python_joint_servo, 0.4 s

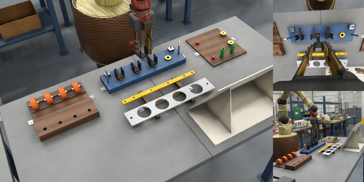R joints 21 1 33 102 -1 44 -6, 483 -174 162, -1 -1 -100, 25 97 -1, 36. Torso joints 255. Camera 1237 -832 992, -53 43 -73, 67 74 -5
arm.servo_j([0.361, 0.021, 0.580, 1.777, -0.018, 0.762, -0.100])
arm.gripper.move(0.036)
torso.move(0.255)

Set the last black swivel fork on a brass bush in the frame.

arm.servo_j([0.154, -0.002, 0.604, 1.820, -0.003, 0.722, 0.095])
arm.gripper.move(0.028)
